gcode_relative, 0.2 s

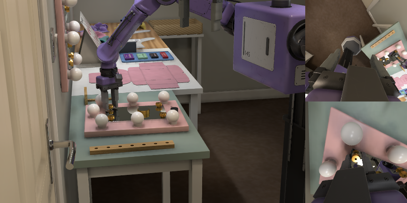R 522 -439 50, 0 0 -100, -93 -36 0, 35. L 420 180 453, 0 0 -100, 46 -89 0, 94. Base. Camera 968 1364 662, -31 -90 -31, -94 33 -2

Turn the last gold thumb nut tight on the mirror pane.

T1 G91 G1 X-0.3 Y0.0 Z-0.1 A0.0 B0.0 C24.0 S34.8
